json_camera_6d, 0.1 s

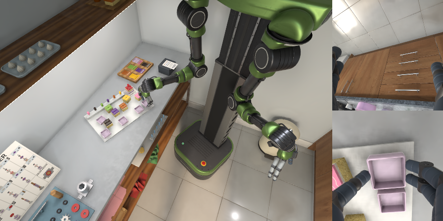R -148 -66 1381, 3 59 81, 68 58 -45, 50, tips 0 -34 145, 12 33 146, -12 33 146. L 557 282 896, 11 87 48, 84 -34 42, 126, tips 0 75 145, 12 -74 147, -12 -74 147. Base. Camera 1119, -3 -59 -81
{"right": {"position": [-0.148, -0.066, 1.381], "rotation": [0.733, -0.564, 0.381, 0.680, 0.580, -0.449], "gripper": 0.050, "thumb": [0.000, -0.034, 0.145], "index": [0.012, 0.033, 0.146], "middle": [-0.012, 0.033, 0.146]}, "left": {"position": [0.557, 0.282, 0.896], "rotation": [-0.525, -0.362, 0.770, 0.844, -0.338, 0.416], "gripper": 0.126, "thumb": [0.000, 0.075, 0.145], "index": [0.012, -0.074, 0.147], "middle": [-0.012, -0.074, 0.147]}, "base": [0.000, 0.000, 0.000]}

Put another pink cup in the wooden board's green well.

{"right": {"position": [-0.163, -0.114, 1.375], "rotation": [0.773, -0.528, 0.353, 0.634, 0.613, -0.472], "gripper": 0.035, "thumb": [0.000, -0.029, 0.144], "index": [0.012, 0.029, 0.146], "middle": [-0.012, 0.028, 0.146]}, "left": {"position": [0.557, 0.282, 0.896], "rotation": [-0.525, -0.362, 0.770, 0.844, -0.338, 0.416], "gripper": 0.126, "thumb": [0.000, 0.075, 0.145], "index": [0.012, -0.074, 0.147], "middle": [-0.012, -0.074, 0.147]}, "base": [0.000, 0.000, 0.000]}
